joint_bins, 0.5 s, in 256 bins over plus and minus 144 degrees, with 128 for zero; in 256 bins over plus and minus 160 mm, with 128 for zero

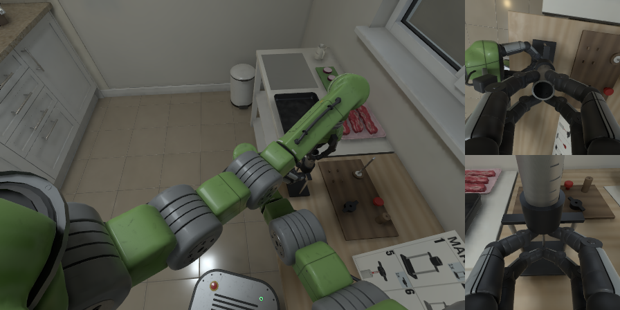R joints -32 13 43 23 84 119 -22, 556 -141 110, 25 -82 -52, -96 -30 0, 9, tips 18 -11 146, 18 14 146, -18 6 143, -18 -6 143. L joints -37 50 13 48 57 -144 -154, 559 -156 241, 0 0 -100, 39 -92 0, 5, tips 20 10 145, 18 -11 146, -18 -7 145, -18 9 145. Torso joints 744. Base. Camera 104 16 819, 55 13 -82, 22 -97 0

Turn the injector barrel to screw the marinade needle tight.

128 128 128 128 128 128 128 24 128 119 132 127 140 132 128 134 130 128 121 131 128 128 128 128 128 128 130 57 129 142 131 128 110 131 128 110 131 128 147 131 128 128 128 128
